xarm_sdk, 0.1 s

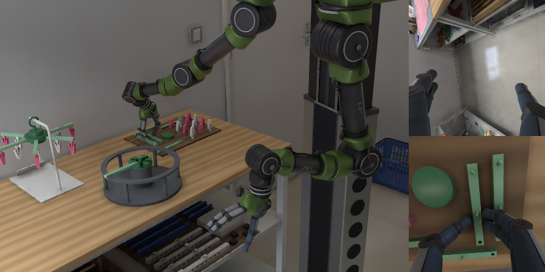R 302 -781 25, 0 0 -100, 96 29 0, 19, tips 0 -19 146, 12 18 147, -12 18 147. L 431 220 124, 71 1 -71, -71 0 -71, 126, tips 0 75 145, 12 -74 147, -12 -74 147. Base. Camera 967 1251 955, -38 -83 -41, -90 44 -5
right.set_servo_cartesian([301.8, -781.1, 24.9, -179.8, 0.1, 107.0])
right.set_gripper_position(131)
right.move_thumb(0.0, -18.8, 145.5)
right.move_index(11.5, 17.6, 146.6)
right.move_middle(-11.5, 17.8, 146.7)
left.set_servo_cartesian([431.2, 220.2, 124.1, -135.0, 0.2, -89.8])
left.set_gripper_position(850)
left.move_thumb(0.0, 75.2, 145.4)
left.move_index(11.5, -74.1, 146.5)
left.move_middle(-11.5, -74.1, 146.5)
base.move(0.0, 0.0, 0.0)

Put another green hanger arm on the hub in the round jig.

right.set_servo_cartesian([301.7, -780.5, 23.1, -179.8, 0.0, 107.0])
right.set_gripper_position(68)
right.move_thumb(0.0, -14.6, 145.6)
right.move_index(11.5, 12.6, 146.6)
right.move_middle(-11.5, 13.0, 146.8)
left.set_servo_cartesian([431.2, 220.1, 124.2, -135.0, 0.2, -89.8])
base.move(0.1, 0.1, 0.0)
